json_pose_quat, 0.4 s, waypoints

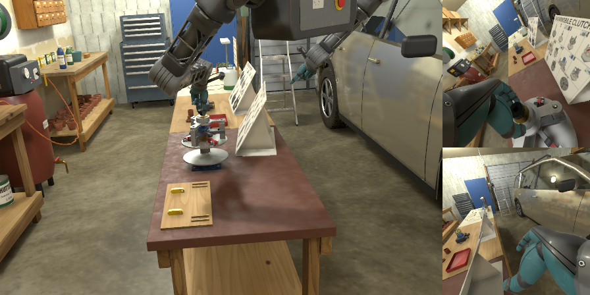R 394 -492 316, 67 15 -73, 23 -97 1, 44, tips 15 6 125, 15 87 126, 7 44 74, -10 41 66. L 529 -27 252, 0 0 -100, -89 46 -1, 44, tips 14 -19 125, 24 -80 126, 6 -78 126, -10 -40 66. Base. Camera -783 1052 704, 70 -63 -34, -68 -73 -6
{"right": {"position": [0.394, -0.492, 0.316], "rotation": [0.039, -0.924, -0.109, -0.365], "gripper": 0.044, "thumb": [0.015, 0.006, 0.125], "index": [0.015, 0.087, 0.126], "middle": [0.007, 0.044, 0.074], "ring": [-0.010, 0.041, 0.066]}, "left": {"position": [0.529, -0.027, 0.252], "rotation": [0.001, -0.522, 0.853, -0.003], "gripper": 0.044, "thumb": [0.014, -0.019, 0.125], "index": [0.024, -0.080, 0.126], "middle": [0.006, -0.078, 0.126], "ring": [-0.010, -0.040, 0.066]}, "base": [0.000, 0.000, 0.000]}

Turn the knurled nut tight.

{"right": {"position": [0.393, -0.492, 0.316], "rotation": [0.038, -0.924, -0.107, -0.364], "gripper": 0.045, "ring": [-0.010, 0.041, 0.065]}, "left": {"position": [0.547, -0.056, 0.251], "rotation": [-0.001, -0.523, 0.852, -0.001], "gripper": 0.039, "thumb": [0.015, -0.018, 0.124], "index": [0.024, -0.072, 0.125], "middle": [0.007, -0.073, 0.125], "ring": [-0.010, -0.040, 0.065]}}
